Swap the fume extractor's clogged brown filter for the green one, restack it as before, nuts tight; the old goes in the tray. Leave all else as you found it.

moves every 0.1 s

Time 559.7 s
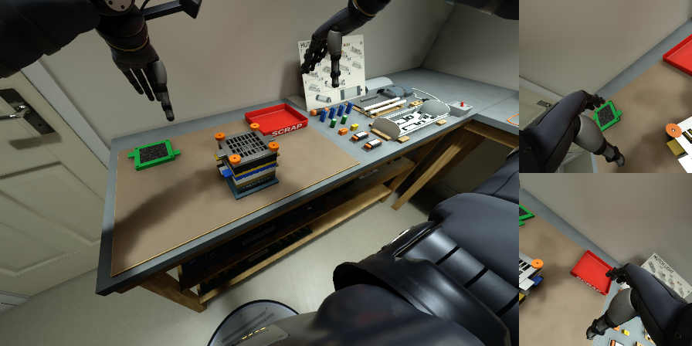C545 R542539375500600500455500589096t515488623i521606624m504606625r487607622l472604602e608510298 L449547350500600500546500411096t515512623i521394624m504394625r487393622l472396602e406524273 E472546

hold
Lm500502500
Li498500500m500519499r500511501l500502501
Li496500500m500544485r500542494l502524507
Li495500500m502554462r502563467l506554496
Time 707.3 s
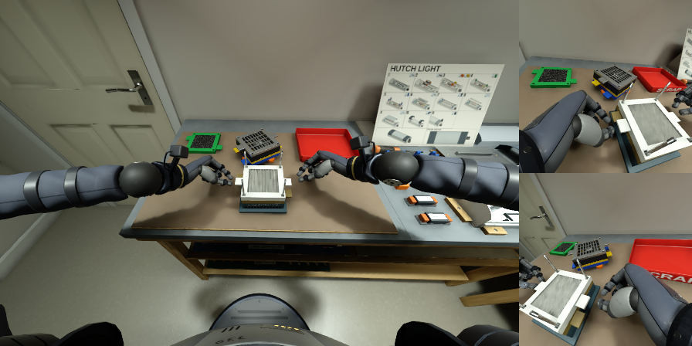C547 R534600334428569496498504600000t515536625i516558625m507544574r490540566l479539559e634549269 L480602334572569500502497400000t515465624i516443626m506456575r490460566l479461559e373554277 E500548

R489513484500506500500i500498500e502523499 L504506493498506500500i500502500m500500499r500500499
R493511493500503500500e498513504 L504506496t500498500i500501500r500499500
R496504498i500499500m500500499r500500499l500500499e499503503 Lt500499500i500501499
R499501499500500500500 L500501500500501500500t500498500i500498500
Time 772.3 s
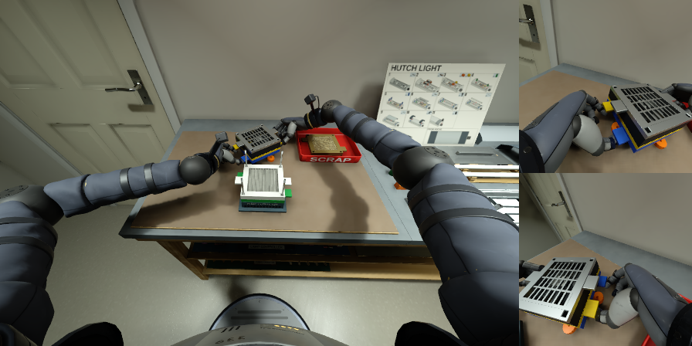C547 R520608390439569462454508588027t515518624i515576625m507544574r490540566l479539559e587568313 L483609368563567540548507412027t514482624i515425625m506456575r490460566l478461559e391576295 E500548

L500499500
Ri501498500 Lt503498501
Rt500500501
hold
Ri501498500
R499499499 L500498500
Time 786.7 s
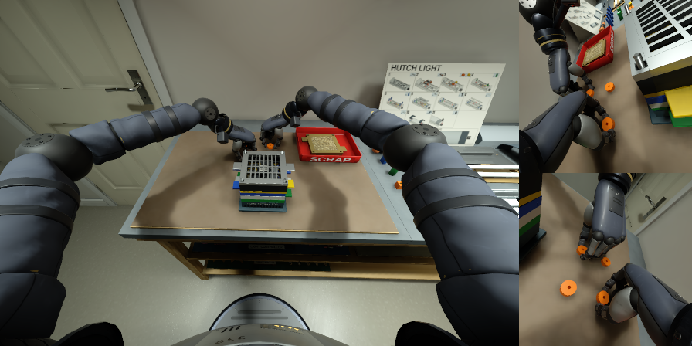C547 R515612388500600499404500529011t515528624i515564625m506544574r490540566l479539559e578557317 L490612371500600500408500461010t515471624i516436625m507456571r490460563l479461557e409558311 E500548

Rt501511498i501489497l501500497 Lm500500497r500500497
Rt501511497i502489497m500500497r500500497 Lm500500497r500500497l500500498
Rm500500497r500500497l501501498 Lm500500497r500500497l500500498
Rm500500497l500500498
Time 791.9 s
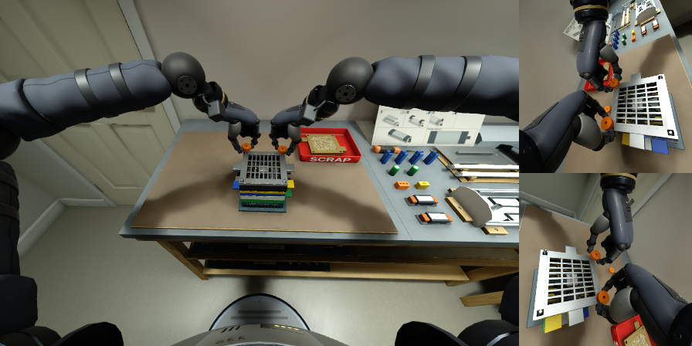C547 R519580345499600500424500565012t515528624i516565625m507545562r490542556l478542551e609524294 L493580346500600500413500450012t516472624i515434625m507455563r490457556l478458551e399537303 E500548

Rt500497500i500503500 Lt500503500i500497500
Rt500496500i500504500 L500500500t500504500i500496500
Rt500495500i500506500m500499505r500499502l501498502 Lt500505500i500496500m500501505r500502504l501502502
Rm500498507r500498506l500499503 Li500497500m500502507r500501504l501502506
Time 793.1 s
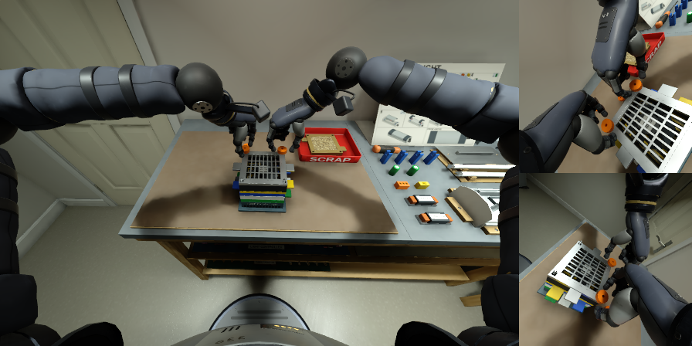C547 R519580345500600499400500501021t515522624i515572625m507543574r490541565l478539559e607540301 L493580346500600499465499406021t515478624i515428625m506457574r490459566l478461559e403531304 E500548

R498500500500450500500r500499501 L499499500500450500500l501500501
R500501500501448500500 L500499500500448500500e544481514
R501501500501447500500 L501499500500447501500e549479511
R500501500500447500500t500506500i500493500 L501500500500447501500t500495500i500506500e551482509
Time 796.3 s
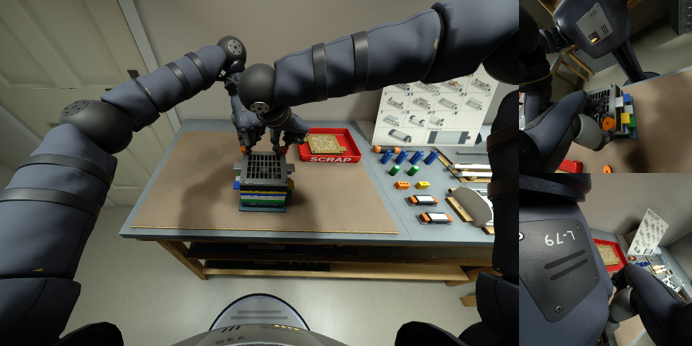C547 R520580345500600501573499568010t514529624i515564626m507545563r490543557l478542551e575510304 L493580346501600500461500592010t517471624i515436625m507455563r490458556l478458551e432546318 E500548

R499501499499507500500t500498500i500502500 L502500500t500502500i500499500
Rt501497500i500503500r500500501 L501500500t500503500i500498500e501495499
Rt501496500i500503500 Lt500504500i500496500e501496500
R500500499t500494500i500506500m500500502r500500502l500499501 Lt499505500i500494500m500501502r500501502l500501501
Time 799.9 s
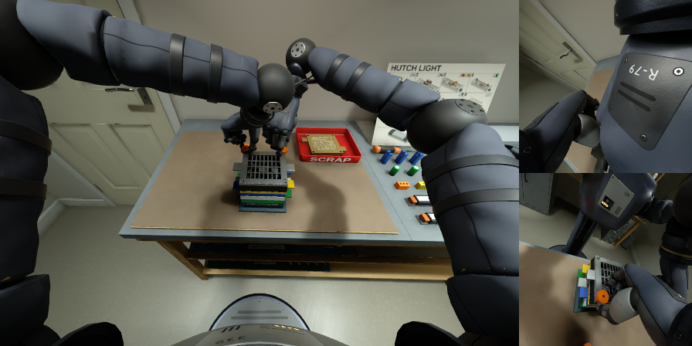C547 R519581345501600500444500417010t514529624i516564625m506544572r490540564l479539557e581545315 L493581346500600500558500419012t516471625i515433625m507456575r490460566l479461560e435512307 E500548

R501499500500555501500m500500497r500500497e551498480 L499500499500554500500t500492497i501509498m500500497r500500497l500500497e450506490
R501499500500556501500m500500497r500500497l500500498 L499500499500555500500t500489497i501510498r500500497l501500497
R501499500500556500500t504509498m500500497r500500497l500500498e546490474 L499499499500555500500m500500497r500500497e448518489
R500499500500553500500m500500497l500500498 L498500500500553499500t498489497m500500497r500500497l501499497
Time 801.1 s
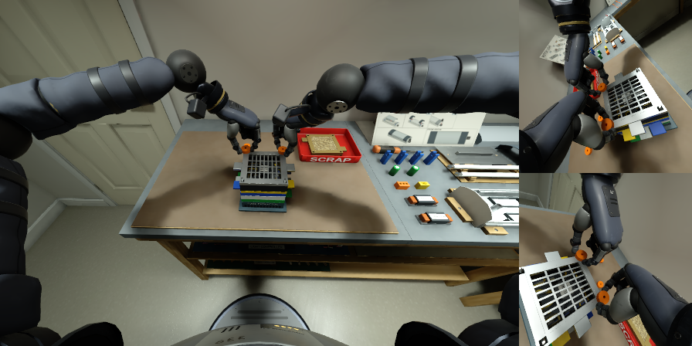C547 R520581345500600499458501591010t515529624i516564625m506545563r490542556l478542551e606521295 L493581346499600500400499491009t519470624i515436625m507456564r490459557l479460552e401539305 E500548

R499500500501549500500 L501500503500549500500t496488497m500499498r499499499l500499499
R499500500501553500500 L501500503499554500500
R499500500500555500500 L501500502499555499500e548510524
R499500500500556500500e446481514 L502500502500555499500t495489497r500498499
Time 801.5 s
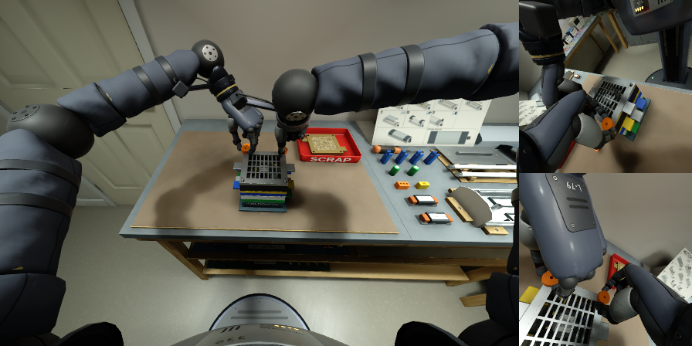C547 R520581345499600500535501594010t515529623i516564625m506545563r490542556l478542551e591515302 L493581346500600500424500565009t519470624i515436625m507455562r490459557l478459551e416546314 E500548

R500500499500556500500i501489497r499501499e445484511 L503500502500555500500
R500500499500545499500t502505499i500494498r500501500 L503500501499545500500t497494499i501505499r500499500
R499500499500523499500t500501500i500499500r500499500 L503499501499524500500t499500500i500501500r500501500
Rt500498500i501501500r500499500 Lt500502500i500499500
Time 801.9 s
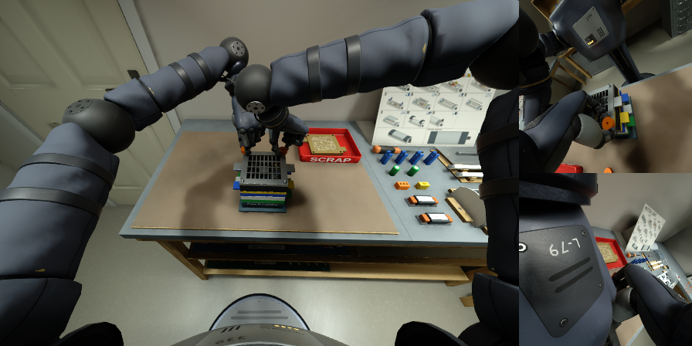C547 R519581345500600500577500564011t515529624i515566625m506545563r490542556l478542551e574512305 L493581346500600500466500594011t519470625i516434626m507455562r490458556l478459551e433546318 E500548

R500500499t500497500i501502500 Lt500503500i500498500r500501500
Rt500496500i500503500 Lt500504500i500497500
Rt500495500i500504500m500499502r500500502l500499501 Lt499507500i500495500m500501502r500501502l500501501
Rt500495501i499504500m500499506r500498503l500499502 Lt498506500m500501506r500501504l500501503
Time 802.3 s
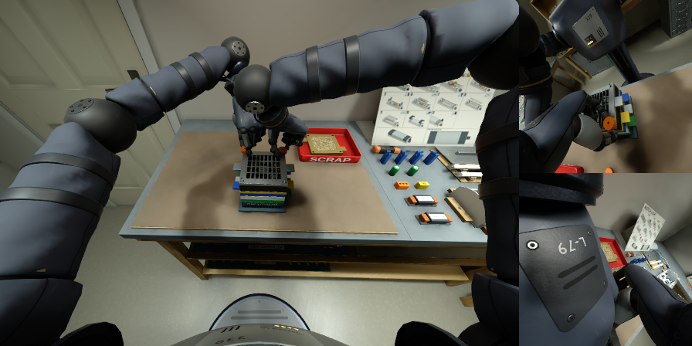C547 R519581345500600500577500564017t515525624i516570625m506544564r490542557l478542551e573512305 L493581346500600500466500594019t519477625i515430625m507456564r490459557l478459552e434546318 E500548

Rm500498507r500499506l501498505 Lt497504500m499500507l501502504
Rm500499507r500499504l501499503 L500500499m499500506r500501506l501501505
Rt500499500i500501500m500500505l501498504 Lt498500500i500499500m500500506
R500499500500490500500r500500502l501498503 L500500500500490500500m500501504r500500504l500500503
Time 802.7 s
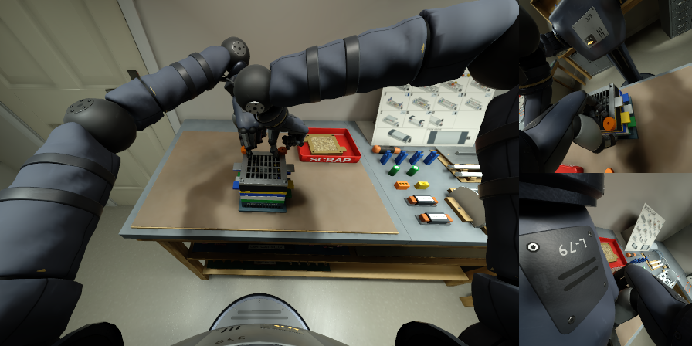C547 R519581345500600500576500565021t515522624i515572625m506543573r490540562l479539556e573512305 L493581346500600500465500594022t516479625i516428625m506456572r490460564l479461557e434546318 E500548

R500499500500468500500m500501502r500500502e527499492 L500500500500468500500m500500502r500500502e469500494
R500499500500452500500r500500502l500500502 L500500500500451500500m500500501r500500502l500500502
R500499499501446500500r500500502e551511486 L499499499500446500500
R501499499500446501500r500500502 L500499499500446500500m500500501e450494479
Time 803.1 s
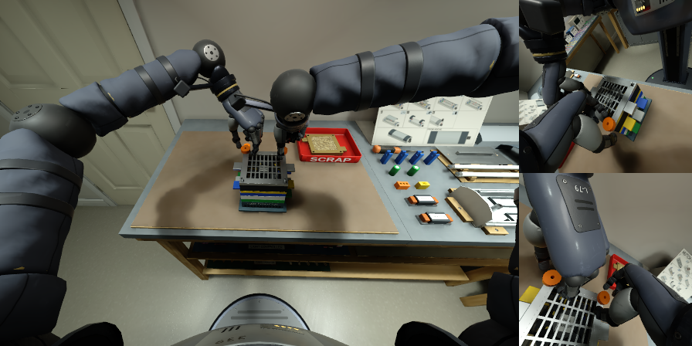C547 R519581345500600500525500597021t515521624i515572625m506544574r490540564l479539559e589514301 L493581346499600500418499557021t515479625i516428625m506457574r490460566l478461559e417546314 E500548

R501499500500447501500l500500501 L500500500501446500500
R501500500500449501500 L500500500501449499500
R501500500501453500500e531523489 L500499499500453499500e474475479
R500500501500457501500 L500499500500456499500
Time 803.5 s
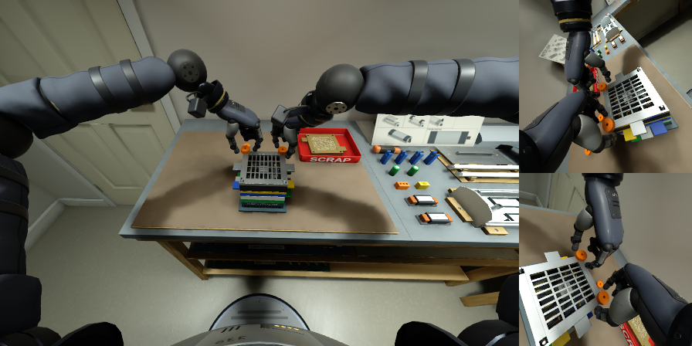C547 R519581345500600500444500583021t515521624i515572625m506544574r490540566l478539560e607523296 L493581346499600500403499475021t515479625i516428625m506457574r490460566l478461559e401538305 E500548

R500500500500459501500 L500499500501458499500e493468485
R500500501500459501500e509533506 L500500500500459499500
R501500501500459500500e502539512 L500500500500459500500
R502501501500458500500 L501500500500458500500
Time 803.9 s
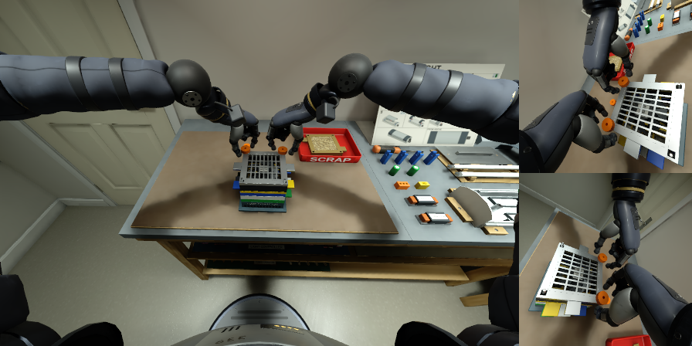C547 R519581345500600499406500535021t515521624i515572625m506544574r490540566l478539560e611537298 L493581346500600500436500423021t515479625i516428625m506457574r490460566l478461559e401524300 E500548

R501500500500457500500 L501500500500457500500e521480504
R500500500500454500500 L500499500500454500500
R499500500501449500500 L500500500500449500500
R499501500501446500500e459509525 L500500501500446500500e549480511
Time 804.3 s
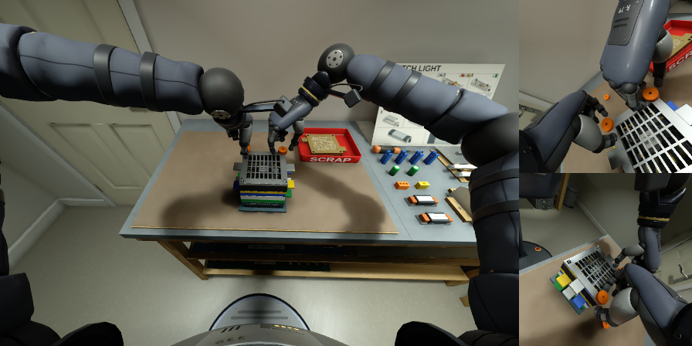C547 R520581345500600500407500464021t515521624i515572625m506544574r490540566l478539560e602546306 L493581346500600500502500400021t515479625i516428625m506457574r490460566l478461559e414516303 E500548

R500501500500445500500 L501500501500445500500
R500500500500445500500t500508500i499492500e449499521 L501500499500444500500t500491500i500508500e553490510
R499500500501445499500t501502500i500498500 L500500499499444500500t500497500i500502500
R499499500501457499500t501507499i501493499m500500499r500500499l500501499e460491511 L500500499499457501500t500492499i500506499m500500499r500499499l500500499
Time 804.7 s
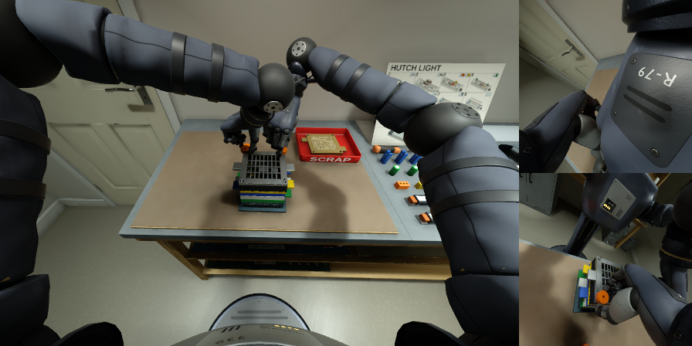C547 R519580345499600499462499407015t515525624i515568625m507544574r490540566l478539560e581546315 L493581346501600500574500433015t515474625i516432625m506457574r490460566l478461559e435511306 E500548

R499500500500479499500t500504500i500494500m500500501r500500501l500501500 L500500498499480501500t500495500i500505500m500500501r500499500l501500500
Ri500496500m500500501r500500501 Li499504500m500500501
Rt499498500i499500500 Lt500499500i499500500l500500501
Rt500503499i500497499m500500499r500500499 L501500500500500500500t500495498i501504498m500500498r500500499l500500499
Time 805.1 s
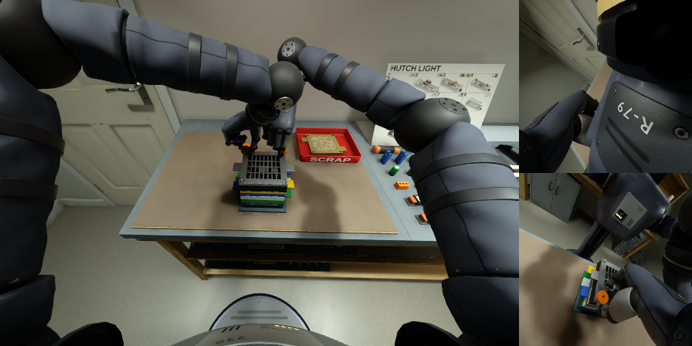C547 R519581345500600499472499404012t515527624i515566625m507544574r490540566l478540560e576545316 L493581346500600500580500441011t516471625i515433626m506457575r490459566l479461559e440512307 E500548

Rt501507498i501492498m500500497r500500497l501500498 L500501500t500491497i502509497m500500497r500500497l500500497
Rt501510498i502489497 Lt500490497i501511497m500500497
R500500500500513499500m500500497r500500497l501500497 L500500499500512500500m500500497r500500497l501500497
R500500500500535499500t501510498i502489497m500500497r500500497e531500492 L500500500500534500500m500500497r500500497e472497493
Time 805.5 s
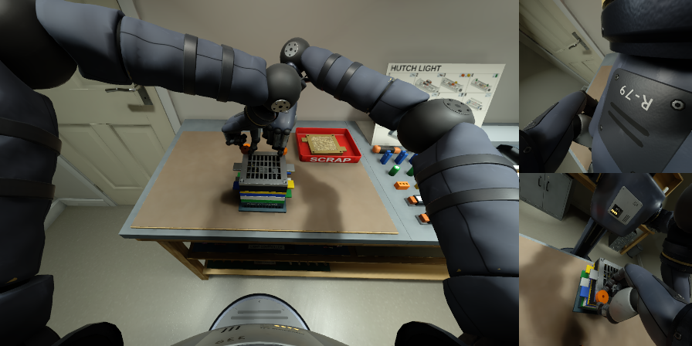C547 R519581345501600499458500409009t515529624i516564625m507544571r490540563l479540557e578545316 L493581346500600500571500430009t516469624i515435625m507456571r490459562l479461556e438512307 E500548

R501500500501550500500i501489497m500500497r500500497l500500498 L500500500499550500500m500500497l501499498
R501500500501554500500m500500497r500500497l500500498e551499480 L499499499500555500500m500500497r500500497l500500498e449506490
R500500500500555501500m500500497r500500497l500500498 L499500500500555499500
R500500500500556501500e545491474 L499500500500555499500t499490497m500500497r500500497l500500498e449518489
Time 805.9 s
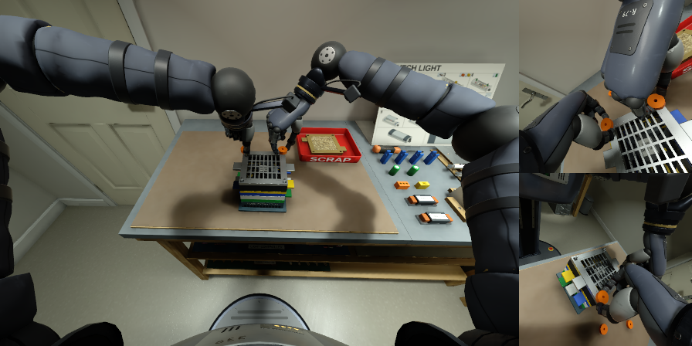C547 R519581345501600500405501468009t514529624i515564625m507544567r490540559l479540554e598544308 L493581346500600499498499400009t516470624i515436625m507456567r491460559l479461554e418514304 E500548

R500499500500553501500m500500497r500501498l500501498 L499500500500553500500
R500499500500548501500e527478476 L499500500501548500500t499489497m500500497r499499498l500499498
R500500500500545501500t503511497m500500497r500501498l500501498 L499500501500545499500
R500500499500543501500e510470482 L499500502500543499500
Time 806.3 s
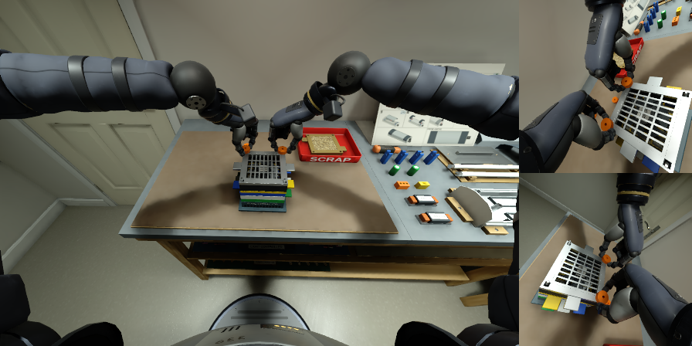C547 R520581345500600499408500538010t514529624i515564625m507544564r491541557l478541552e610536298 L493581346499600499433499426009t516470624i515436625m507456564r490459557l479459551e403524301 E500548

R500500499500541501500 L500500502500541499500m500499499r500499499l500499499
R500500499501541500500m500501499r499502499l500501499 L500499502500541499500e494540510
R499500500500541500500 L500500502500541499500
R499500500500541500500e484483505 L500500502500541499500
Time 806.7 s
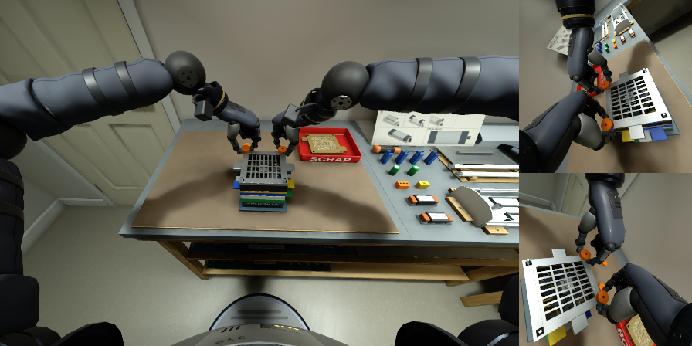C547 R520580345500600500441500580010t514529624i515564625m507545563r490542556l478542551e608523294 L493581346499600500404499471010t517471624i515437625m507455563r490458556l478459551e400538304 E500548

R499500499500544500500e477493514 L501500502500545499500
R499500499500550500500 L501500503499550499500t497489497r500499499
R498500500500554500500 L501500503499554499500
R498500500500555499500e448481517 L501500502500555499500
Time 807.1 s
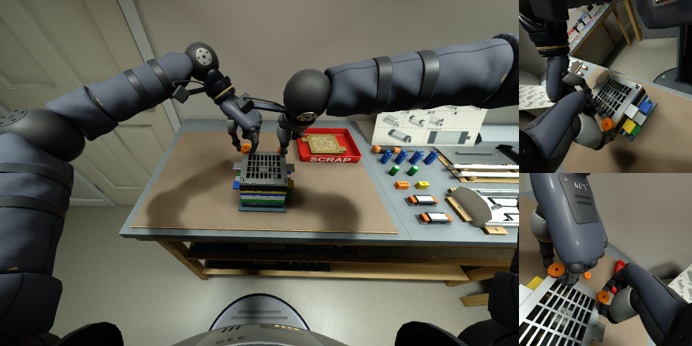C547 R520581345499600500520500598010t514530624i515564625m507545562r490543556l478542551e595518301 L493581346500600500414500552010t518471624i515436625m507455563r490457556l478459551e412547312 E500548

R498501500500555499500e444480513 L502500502500555500500
R499501500500555499500t504509498i501490497e445485511 L502500502500555500500t495489497e555495515
R499500500500540499500t502504499i501495499 L503500501499541500500t498495499i501504499
R499500500500518500500t500499500i501500500 L503499501499519500500t500501500i500501500e522494504
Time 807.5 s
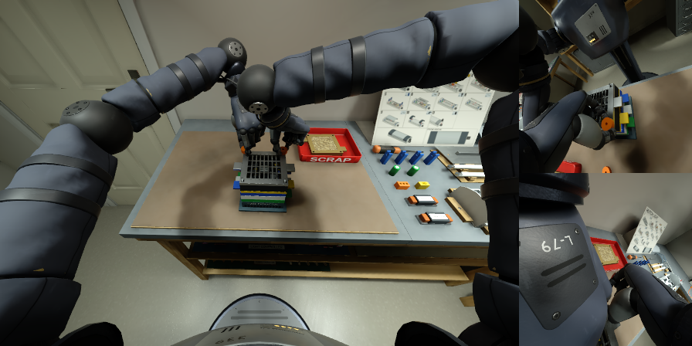C547 R520581345500600501576499565010t513529624i515565625m507545562r490543556l478542551e575512305 L493581346500600500465500594011t518471624i515435625m507455563r490457556l478459550e432546318 E500548

R499500500499505500500t500498500i500501500 L503499501500505500500t500502500i500499500
Rt501497500i500502500 Lt499503500i500498500
Rt501496500i500503500 Lt499504500i500497500
Rt501494500i500506500m500499503r500499502l500499502 Lt499506500i500495500m500501503r500501502l500501502
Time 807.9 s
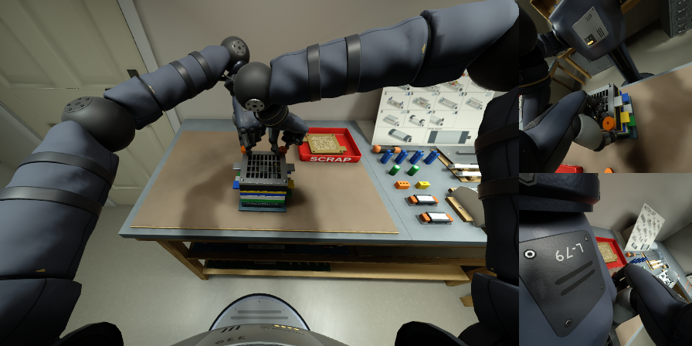C547 R519580345500600500577500563016t514525624i515568626m507545563r490542556l478542551e574512306 L493581346500600500466500594016t518475624i515432625m507455563r490457556l478459551e433545318 E500548

Rm500499506r500499504 Lt498505500i500495500m500500506r500501504l500502505
Ri500503500r500497505l501498505 Lt498503500i500497500m500500506r500502507l500501504
Rm499500506r500499506l501499503 Lt498501500m499500506l501501506
Rm499500506 Lm499501505r500500502
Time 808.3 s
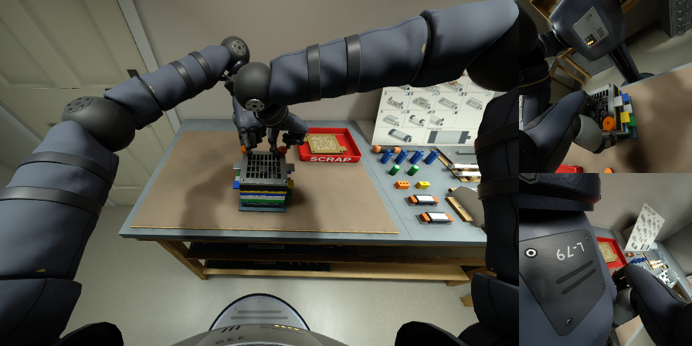C547 R519580345500600500577500564021t514522624i515572626m506544570r490540563l478540556e574512306 L493581346500600500466500594022t516479624i515428625m506456571r490460563l478461557e433545318 E500548

R500500500500485500500r500501503l501499503 L500500500500486500500t499500500r500500502l501501504
R500500500500463500500r500500502e532500492 L500500500500464500500m500500502r500500502e465501493
R501499499501450500500m500500501r500500502 L500500499500450500500l500500501
R500499499501446500500m500500501l500500502e551511486 L500499498500445500500r500500502e448498482
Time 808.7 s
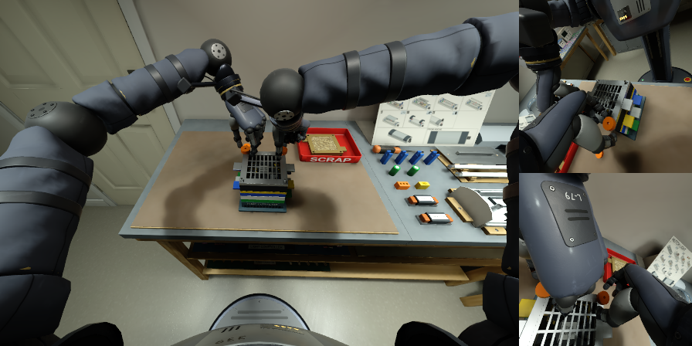C547 R519581345500600500531500595021t514522624i515573626m506543573r490540565l479539558e585514303 L493581346499600500421499562022t515479624i515428625m506457574r490460564l479461560e421545315 E500548

R500499499500446500500 L500499499500445499500
R501499500500447501500e547522484 L500500500500447499500e457487477
R501500500500450501500 L500500500500450499500
R501500500500454501500 L500499499501454499500e477474480
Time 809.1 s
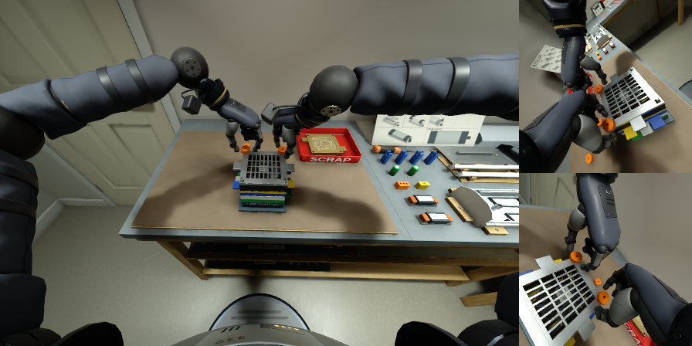C547 R519581345500600500455500589021t514522624i515573626m506543574r490540566l479539560e605522297 L493581346499600500401499488022t515479624i515428625m506457574r490460566l479461560e403540306 E500548

R501499501500457501500 L500500499500457499500
R500499501500459501500 L500500500500458499500e496467486
R500500501500460500500e507534507 L500500500500459500500
R501500501500459500500 L500499500500459500500
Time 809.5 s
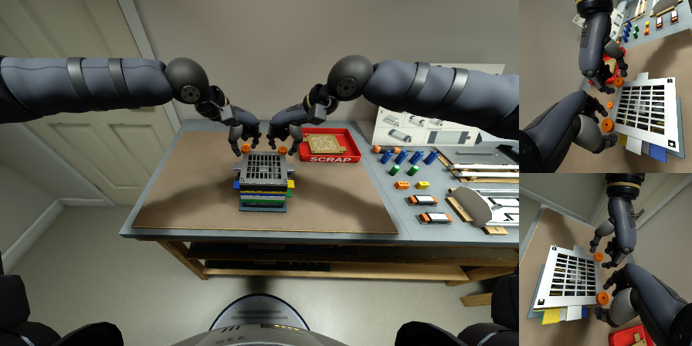C547 R519581345500600499411500546021t514522624i515573626m506543574r490540566l479539560e611534297 L493581346500600500426500432022t515479624i515428625m506457574r490460566l479461560e401526300 E500548

R501501501500458500500 L500500500500458500500
R500500500501458501500 L500500500500458500500e519490508
R500500500500455500500 L500499500500455500500e526496514
R499501501500449500500 L500500501500449499500
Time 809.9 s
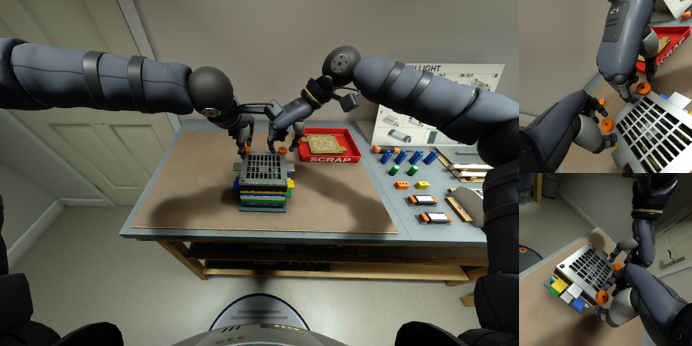C547 R520581345500600499400500491021t514522624i515573626m506543574r490540566l479539560e605544304 L493581346500600500475500403022t515479624i515428625m506457574r490460566l479461560e409520302 E500548

R499501500500446500500 L501500501500446500500
R500501500500445500500i500498500 L501500500499445500500t500499500i500499500e553484511
R500500500501445500500t501508501i500490500 L500499499500444500500t500490500i500508500
R499500499501445499500t501511501i500488500e451494515 L500499499500445501500t500488500i500511500
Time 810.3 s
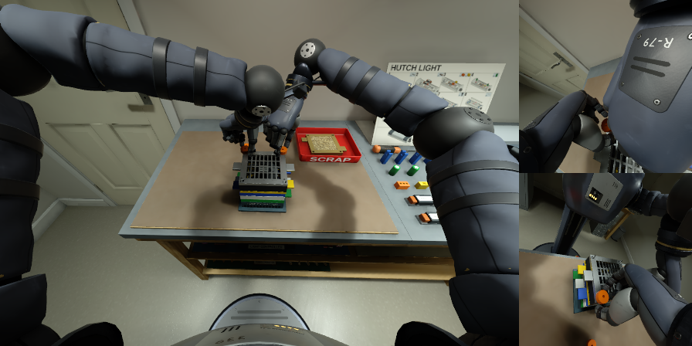C547 R519581345499600499448499415015t515525625i515567626m506543574r490540566l479539560e585548314 L493580346501600501562500422015t515474625i515432625m506457574r490460566l479461560e429514307 E500548

R499500499501460499500i500493499 L500500499499459501500t500495500i500510500
R500499501500482499500t500501499e483492503 L500501499499481500500t500501500i500502500
R500500500t499505498i501494498m500500499l500500499 Lt501496499i500503499
Rt499508497i501488497m500500497r500500497l500500497 Lt502490498i501506498m500500498r500500498l500500498
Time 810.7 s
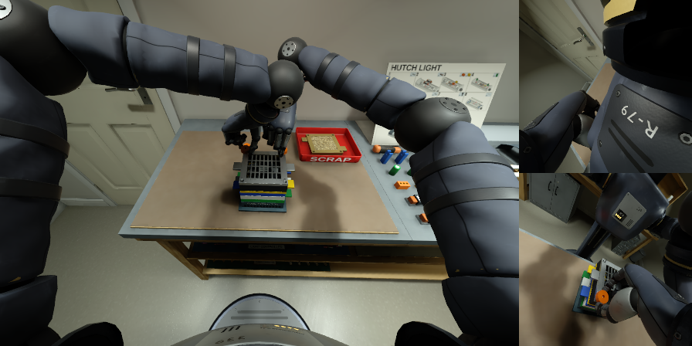C547 R519580345499600499472499404011t516528625i515564625m506544574r490540566l479539559e576545316 L493580346500600500581500441010t515471625i515435625m506457574r490460566l479461560e439515309 E500548

R500499500501500499500t499507498i501491498l501500497 Lt501488497i501511497m500500497r500500497l501500497
R500499500501514499500t499505499i501494499m500500497r500500497 L500500499500515500500m500500497
R500500500501537499500m500500497r500500497l501501498 L500500500500537500500t500489497i501512497m500500497r500500497l501499497e471496494
R501499500500551500500i501493498m500500497 L500500500500550500500m500500497r500500497
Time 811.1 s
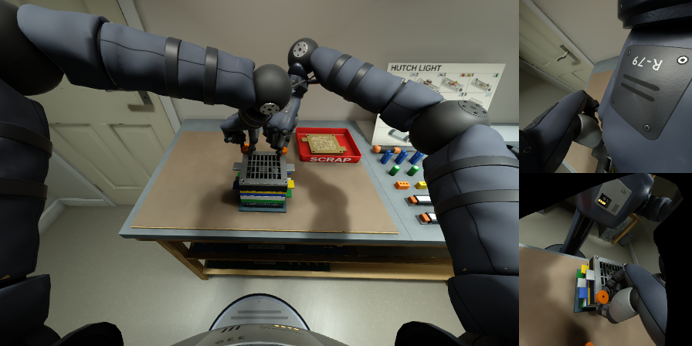C547 R519581345501600500440500420011t514528624i516563626m506544570r490540562l479540556e583545315 L493581346500600500554500416009t516470624i515436625m506456570r490460562l479460556e433514308 E500548

R501499500500555501500t501507498i501492498m500500497r500501497l500501498e551500480 L500500499500554500500m500500497l500500498
R500500501500555501500t502508498m500500497l500500498 L500500500500555500500m500500497r500500497l500500498
R500499501500555500500t503509498i501491498m500500497r500501497l500500498e544489474 L500500500500555500500e451519488
R500499501500553500500t503510498i501490497m500500497l500501498 L500500500500552500500m500500497r500499497l500499498
